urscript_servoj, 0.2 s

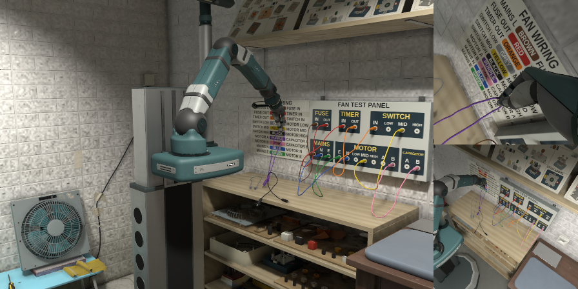R joints -101 31 90 13 -13, -74 658 271, 10 19 -98, -36 92 14, 0, tips 15 40 126, 16 52 126, 6 44 68. Torso joints 660. Base. Camera 1157 -831 457, -75 65 -14, 66 75 -1
servoj([-1.7616, 0.5424, 1.5775, 0.2238, -0.2305])
rq_move(255)
set_thumb([0.015, 0.040, 0.126])
set_index([0.016, 0.052, 0.126])
set_middle([0.006, 0.044, 0.068])
set_torso([0.660])
set_base([0.000, 0.000, 0.0000])

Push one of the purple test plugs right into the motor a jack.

servoj([-1.7644, 0.5354, 1.5409, 0.2679, -0.2284])
rq_move(254)
set_thumb([0.015, 0.048, 0.123])
set_index([0.018, 0.046, 0.123])
set_base([0.000, 0.000, 0.0001])
